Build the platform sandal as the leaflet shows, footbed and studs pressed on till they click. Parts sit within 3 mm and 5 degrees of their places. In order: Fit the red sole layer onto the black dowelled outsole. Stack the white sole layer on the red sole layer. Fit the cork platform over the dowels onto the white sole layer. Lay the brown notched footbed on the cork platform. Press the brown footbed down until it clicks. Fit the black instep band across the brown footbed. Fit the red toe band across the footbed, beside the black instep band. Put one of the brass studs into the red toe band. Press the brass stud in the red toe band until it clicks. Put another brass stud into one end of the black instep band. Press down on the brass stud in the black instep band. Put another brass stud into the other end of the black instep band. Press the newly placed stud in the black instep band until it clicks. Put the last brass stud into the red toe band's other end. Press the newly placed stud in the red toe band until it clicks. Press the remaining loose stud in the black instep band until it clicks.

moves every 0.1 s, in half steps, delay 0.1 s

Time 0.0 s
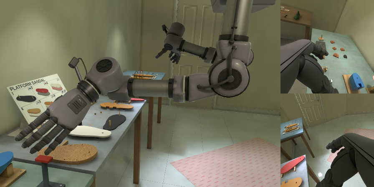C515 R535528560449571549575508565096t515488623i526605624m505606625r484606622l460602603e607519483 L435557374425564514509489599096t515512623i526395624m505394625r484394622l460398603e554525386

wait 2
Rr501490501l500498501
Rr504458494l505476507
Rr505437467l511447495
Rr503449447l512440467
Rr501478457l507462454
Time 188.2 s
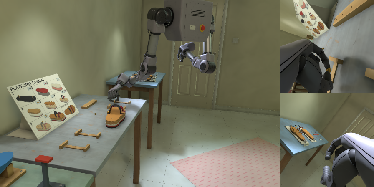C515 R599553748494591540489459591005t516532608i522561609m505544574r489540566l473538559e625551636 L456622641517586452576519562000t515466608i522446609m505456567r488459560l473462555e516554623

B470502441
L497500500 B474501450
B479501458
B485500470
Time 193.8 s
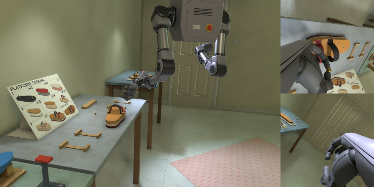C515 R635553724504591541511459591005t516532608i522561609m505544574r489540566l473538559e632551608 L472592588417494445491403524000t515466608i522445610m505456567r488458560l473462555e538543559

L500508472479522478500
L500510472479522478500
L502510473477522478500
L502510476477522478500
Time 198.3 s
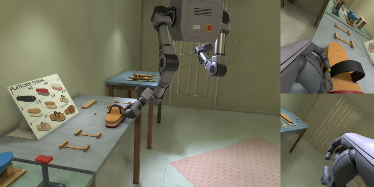C515 R635553724504591541511459591005t516532608i522561609m505544574r489540566l473538559e632551608 L473620570412547505493476597001t515466607i522444610m505456568r488458560l473462555e541535549

Lt500504501
Lt500502501i500497501
Lt500499500
L500500500500500497500t500498500i500498501
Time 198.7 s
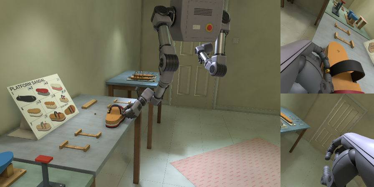C515 R635553724504591541511459591005t516532608i522561609m505544574r489540566l473538559e632551608 L473620570412547505493476597006t515470608i522442609m505456568r488458560l473462555e541535549

L500494500499500486500t500498500i500498501
L498488499498500475500
L497488500497500469500t500499500i500498500m500500501r500501502l500500501
L496490502497500466500t501498500i500503499m500500506r500502506l500501505
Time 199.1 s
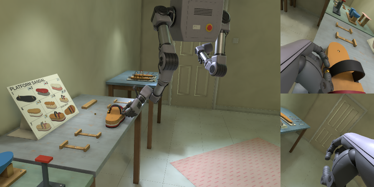C515 R635553724504591541511459591005t516532608i522561609m505544574r489540566l473538559e632551608 L473619570419558504490479597005t515468608i522440610m505456568r488458560l473462555e540534546

L496494505497500466500t501495500i500506499
L496494502497500466500
L496494502497500466500t500496500i500505500
L496496502497500469500t500497500i500505500r500500501
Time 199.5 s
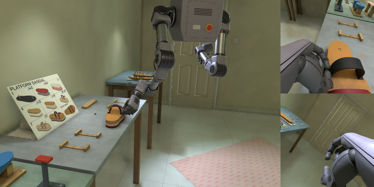C515 R635553724504591541511459591005t516532608i522561609m505544574r489540566l473538559e632551608 L473618571435576502485484598000t516464608i522445609m505456574r489460565l473463559e534530542

L497500503498500480500
L499502502499500492500t500497500i500503500
L502506501t500496500
L500510500t500499500
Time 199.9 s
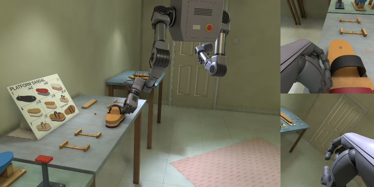C515 R635553724504591541511459591005t516532608i522561609m505544574r489540566l473538559e632551608 L473618571445584502483487598000t516461608i521449610m505456574r489460566l473463560e528529541

L502516501t501497498i500504498m500500499r500500499l500500499
L504524501m500500498r500500498
L507530504l500500498
L509536505m500500498
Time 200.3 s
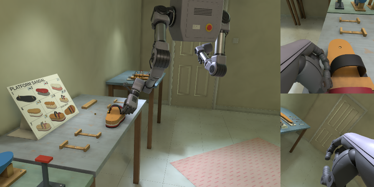C515 R634553724504591541511459591005t516532608i522561609m505544574r489540566l473538559e632551608 L473619571445583501484488598000t515463607i521451607m505456573r489460565l473463559e528529541

L509536505
L509532505
L507520504
L506508502
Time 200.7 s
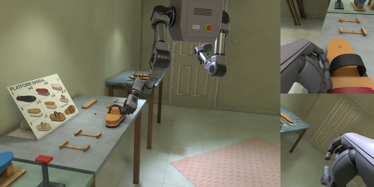C515 R634553724504591540511459591005t516532608i522561609m505544574r489540566l473538559e632551608 L473620571445583501484488598000t515464605i521451606m505456571r489460564l473463558e529530542

L506508502
hold
hold
hold
L502498501t501496500i500501500r500499499
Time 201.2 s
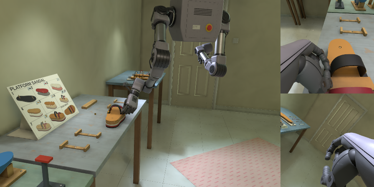C515 R634553724504591541511459591005t516532608i522561609m505544574r489540566l473538559e632551608 L473619571445584502484487598000t515463607i521451608m505456571r489460564l473463557e528529541

L502484501t500500501i500496501m500500501r500499500l500500501
L504466498500498503500t500505501i501490501m500500502r500500502l500500502
L505452497502496504500t500500501i501496501m500500503
L504452498504488511500t500503501i501495501
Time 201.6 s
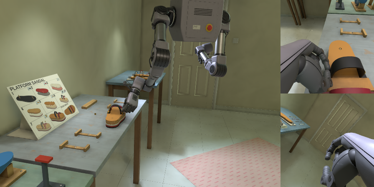C515 R635553724504591541511459591005t516532608i522561609m505544574r489540566l473538559e632551608 L474616571445583502483487598000t516463608i521447609m505456572r489460565l473463558e527527539

L499460502509478518500t500505500i501495500
L494470501511474522500t500508500i501492500
L490476500511472525500
L490480500511470525500
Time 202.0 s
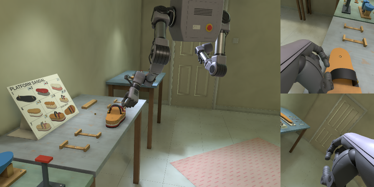C515 R635553724504591541511459591005t516532608i522561609m505544574r489540566l473538559e632551608 L474607571436577498472479594005t516468609i522439609m505456574r489460566l473463559e526524536

L490480502511470525500
L489482504511472525500
L489482504511472525500
L489484501511472525500
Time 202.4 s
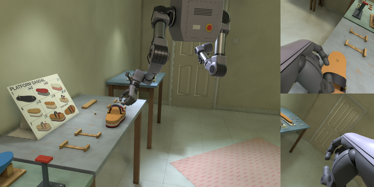C515 R635553724504591541511459591005t516532608i522561609m505544574r489540566l473538559e632551608 L471602571425565489458466584010t516471609i522436610m505456574r489460566l473463559e524524537

L489484501511474525500
L487484503511474525500
L486484504512472523500
L486486504512472523500
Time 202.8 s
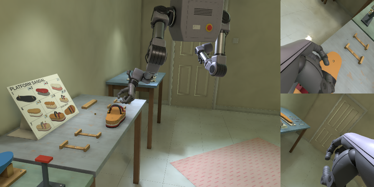C515 R635553724504591541511459591005t516532608i522561609m505544574r489540566l473538559e632551608 L468598571417552478450451571010t516471609i522436610m505456574r489460566l473463559e521525538

L485486506511472525500
L486488507511472525500
L485488506511472525500
L485488506511472525500
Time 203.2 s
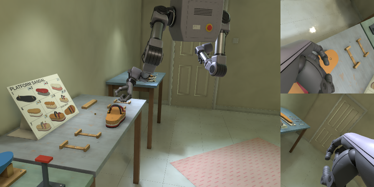C515 R635553724504591541511459591005t516532608i522561609m505544574r489540566l473538559e632551608 L466595571415541467447438558010t516471609i522436610m505456574r489460566l473463559e516525539

L484488507511474525500
L482490509511474525500
L484492507512474526500
L482492509512474526500
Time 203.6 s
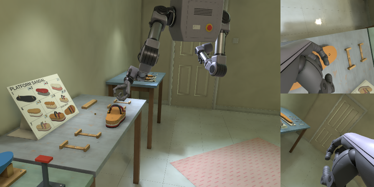C515 R635553724504591541511459591005t516532608i522561609m505544574r489540566l473538559e632551608 L462591572417528451450422539010t516471609i522436610m505456574r489460566l473463559e511526541

L484494510514472524500
L482494509511472525500
L482496509511474525500
L483498512512474526500
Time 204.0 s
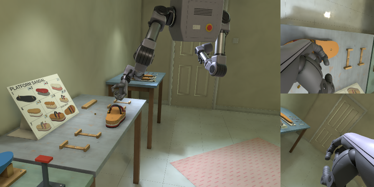C515 R635553724504591541511459591005t516532608i522561609m505544574r489540566l473538559e632551608 L459589573424519437460411522010t516471609i522436610m505456574r489460566l473463559e505527544

L484498510512474526500
L483498512511474525500
L481500510511474525500
L481502510512474526500
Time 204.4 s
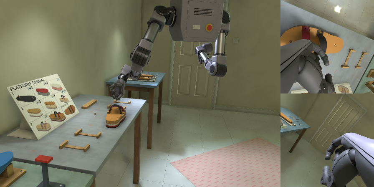C515 R635553724504591541511459591005t516532608i522561609m505544574r489540566l473538559e632551608 L455589575435511425474404508010t516471609i522436610m505456574r489460566l473463559e500528547

L483502512512474526500
L483504512512474526500
L481504513512474526500
L481504513512474526500
